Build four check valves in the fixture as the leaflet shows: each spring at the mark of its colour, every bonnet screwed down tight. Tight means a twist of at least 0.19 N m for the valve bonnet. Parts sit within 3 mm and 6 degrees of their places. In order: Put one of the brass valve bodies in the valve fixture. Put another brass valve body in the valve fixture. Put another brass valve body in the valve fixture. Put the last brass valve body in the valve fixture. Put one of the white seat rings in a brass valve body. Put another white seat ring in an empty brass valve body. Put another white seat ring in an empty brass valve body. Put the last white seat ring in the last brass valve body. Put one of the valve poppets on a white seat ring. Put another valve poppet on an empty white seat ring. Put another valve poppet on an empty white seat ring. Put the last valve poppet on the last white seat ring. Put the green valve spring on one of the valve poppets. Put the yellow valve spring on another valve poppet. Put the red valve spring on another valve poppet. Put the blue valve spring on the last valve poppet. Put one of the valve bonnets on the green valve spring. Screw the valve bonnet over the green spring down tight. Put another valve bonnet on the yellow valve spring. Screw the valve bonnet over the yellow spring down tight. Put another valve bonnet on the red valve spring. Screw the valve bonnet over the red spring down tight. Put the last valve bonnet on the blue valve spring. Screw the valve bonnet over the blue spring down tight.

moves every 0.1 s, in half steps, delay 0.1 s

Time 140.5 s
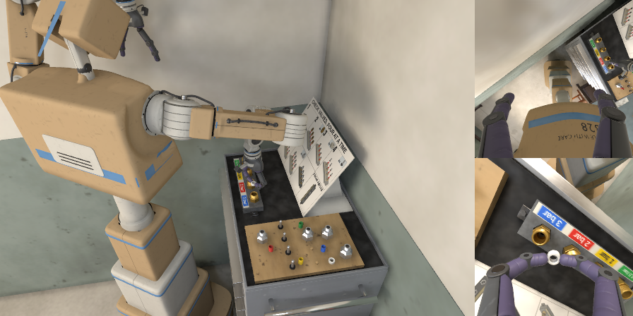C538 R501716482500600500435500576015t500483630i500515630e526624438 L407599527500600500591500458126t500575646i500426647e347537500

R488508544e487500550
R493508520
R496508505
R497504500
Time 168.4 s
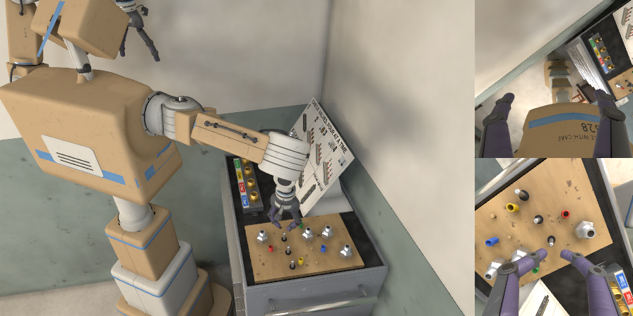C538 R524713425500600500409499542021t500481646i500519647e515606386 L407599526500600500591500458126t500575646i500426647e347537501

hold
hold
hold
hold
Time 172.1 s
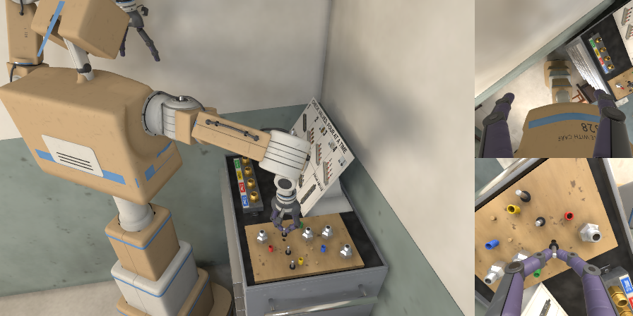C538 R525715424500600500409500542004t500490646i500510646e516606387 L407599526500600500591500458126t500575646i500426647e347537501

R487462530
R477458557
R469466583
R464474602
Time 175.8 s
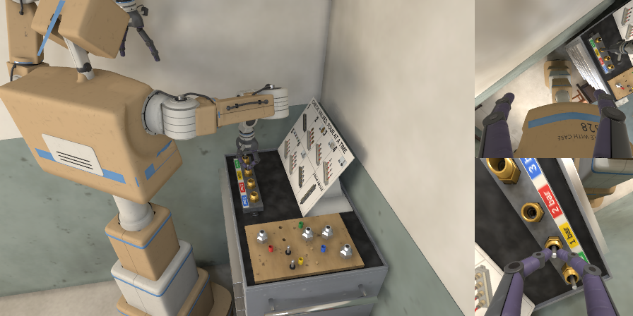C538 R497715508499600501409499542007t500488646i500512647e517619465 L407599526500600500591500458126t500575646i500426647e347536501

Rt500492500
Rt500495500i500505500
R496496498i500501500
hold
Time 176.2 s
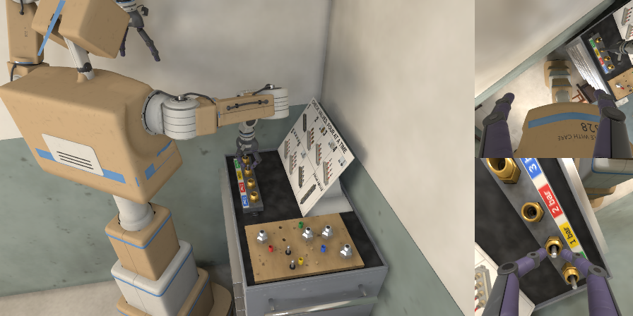C538 R497715508499600501409499542022t500481646i500519647e517619465 L407599526500600500591500458126t500575646i500426647e347536501

R495496496
hold
hold
hold
R498476497
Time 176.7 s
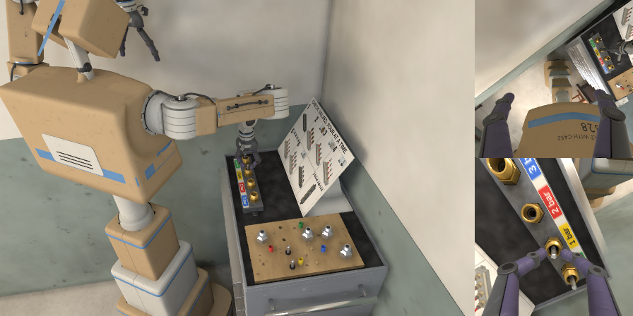C538 R496715508499600501409499542021t500481646i500518647e517619465 L407599526500600500591500458126t500575646i500426647e347536501

R500458490
R509458458
R518472424
R526484401
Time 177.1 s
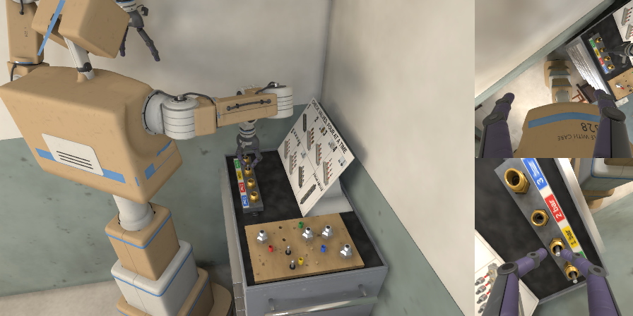C538 R498709502499600501409499542021t500481646i500518647e520616461 L407599527500600500591500458126t500575646i500426647e347536501

R528490397
R528494394
R527494395
R526496398
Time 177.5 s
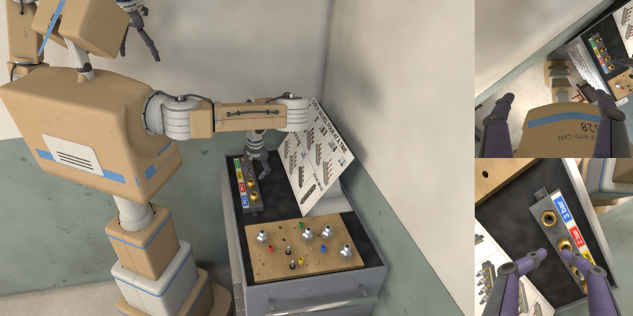C538 R505707481499600501409499542021t500481646i500518647e527614441 L407599526500600500591500458126t500575646i500426647e347536501

R528496394
R528498394499500498500
R528498394
R527500393
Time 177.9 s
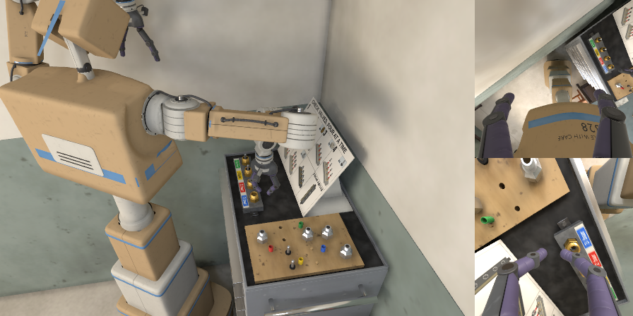C538 R510707463499600501409499542021t500481646i500518647e528612419 L407599526500600500591500458126t500575646i500426647e347536501

R527500395
R528500397
R528502397e453482410 Le506504501
R527504395e450482415
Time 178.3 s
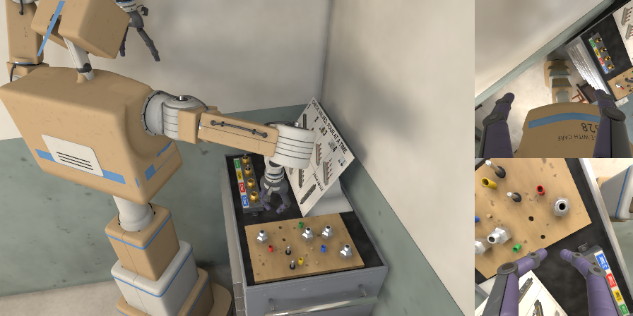C538 R518708438500600501409499542021t500481646i500518647e521607396 L407599526500600500591500458126t500575646i500426647e347536501

R526508398e451488427
R526510401
R523514413499500498500
R517518435
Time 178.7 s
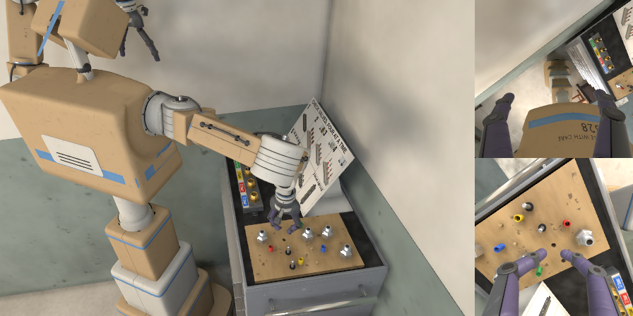C538 R524710418499600501409499542021t500481646i500518647e511604381 L407599526500600500591500458126t500575646i500426647e347536501

R510520460
R503512480
hold
hold
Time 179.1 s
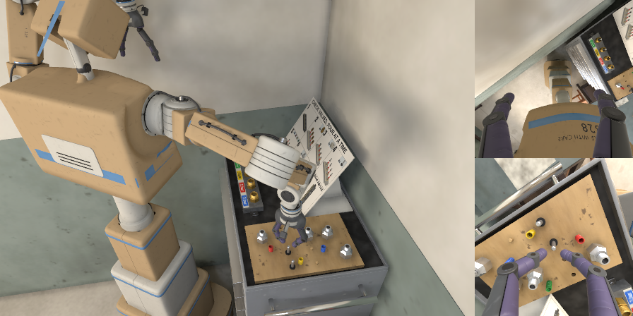C538 R526714410500600500409500542021t500481646i500518647e508603378 L407599527500600500591500458126t500575646i500426647e347536501

hold
hold
hold
R498498501
hold
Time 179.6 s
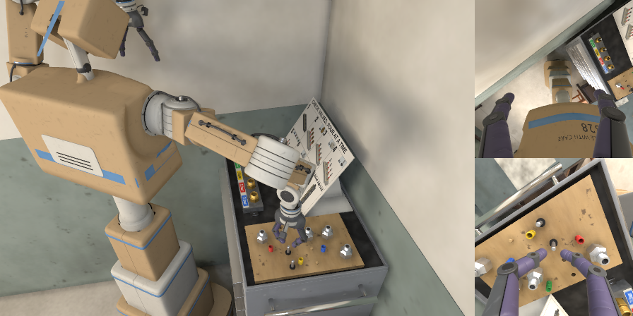C538 R526714410500600500409500542021t500481646i500518647e508603378 L407599526500600500591500458126t500575646i500426647e347536501

hold
hold
R497514500
R497530500
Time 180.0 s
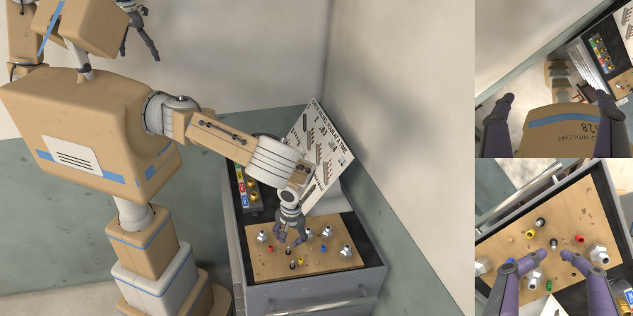C538 R526714411500600500409500542021t500481646i500518647e508603378 L407599526500600500591500458126t500575646i500426647e347536501

R500532500
R498522501
R497510500
hold
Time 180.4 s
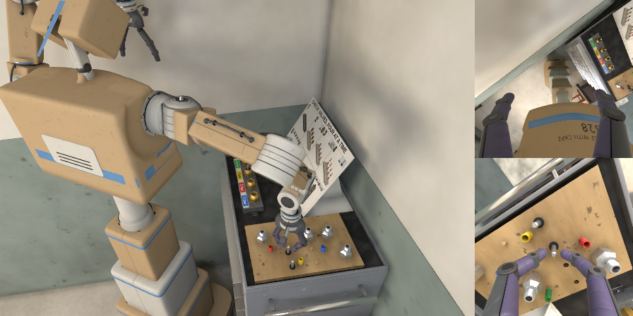C538 R526721411500600500409500542021t500481646i500518647e512605382 L407599526500600500591500458126t500575646i500426647e347536501

hold
Rt500505500i500495500
hold
Rt500505500i500495500
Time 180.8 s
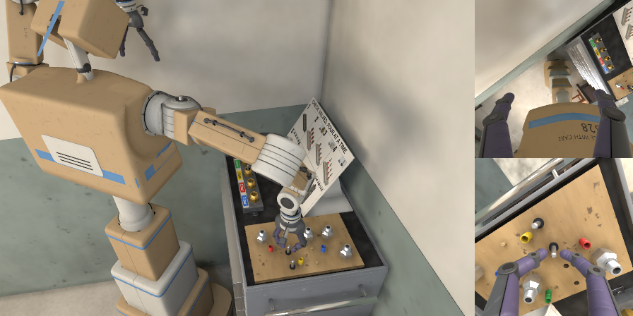C538 R526721411500600500409500542017t500483646i500516647e512605382 L407599526500600500591500458126t500575646i500426647e347536501

Rt500505500i500494500
Rt500505500i500495500
Rt500505500i500494500
Rt500501499i500498499
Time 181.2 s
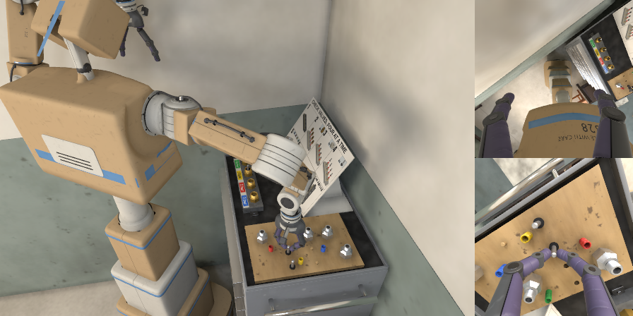C538 R526721411500600500409500542007t500488646i500511647e512605382 L407599526500600500591500458126t500575646i500426647e347536501

Rt500505497i500492496
Rt500509496i500486493
Rt500511495i500484492
hold
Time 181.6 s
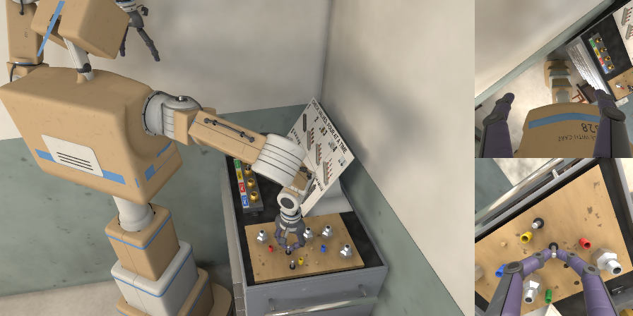C538 R526721411500600500409500542004t500489646i500510646e512605382 L407599526500600500591500458126t500575646i500426647e347536501

Ri500484493
R497492500
R497486500
R496480498
R496472498
